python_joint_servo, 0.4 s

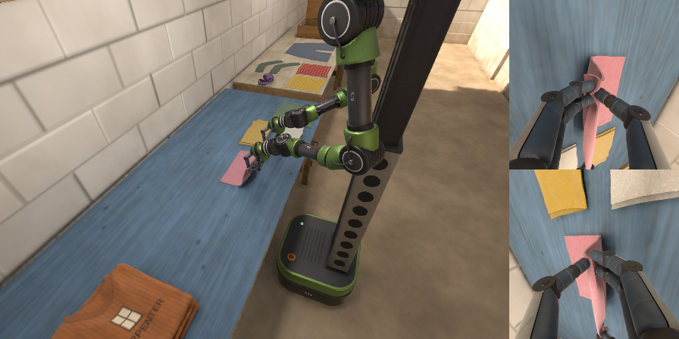R joints -39 -24 98 -72 -38 -94, 400 -93 921, 44 0 -90, -90 1 -44, 0, tips 0 -14 145, 12 3 146, -12 2 147. L joints -28 -27 99 -71 -27 -98, 401 134 920, 44 0 -90, 90 0 44, 0, tips 0 9 145, 12 -7 147, -12 -6 147. Torso joints 836. Base. Camera 26 976 1725, 29 -69 -67, -93 -37 -2
right.servo_j([-0.686, -0.411, 1.702, -1.255, -0.663, -1.640])
right.gripper.move(0.000)
right.move_thumb(0.000, -0.014, 0.145)
right.move_index(0.012, 0.003, 0.146)
right.move_middle(-0.012, 0.002, 0.147)
left.servo_j([-0.496, -0.466, 1.734, -1.248, -0.473, -1.716])
left.gripper.move(0.000)
left.move_thumb(0.000, 0.009, 0.145)
left.move_index(0.012, -0.007, 0.147)
left.move_middle(-0.012, -0.006, 0.147)
torso.move(0.836)
base.move(0.000, 0.000, 0.000)

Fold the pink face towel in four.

right.servo_j([-0.835, -0.434, 1.592, -1.452, -0.776, -1.352])
right.move_thumb(0.000, -0.004, 0.141)
right.move_index(0.012, -0.006, 0.143)
right.move_middle(-0.012, -0.006, 0.143)
left.servo_j([-0.628, -0.502, 1.625, -1.578, -0.575, -1.308])
left.move_thumb(0.000, 0.000, 0.141)
left.move_index(0.012, 0.001, 0.143)
left.move_middle(-0.012, 0.002, 0.143)
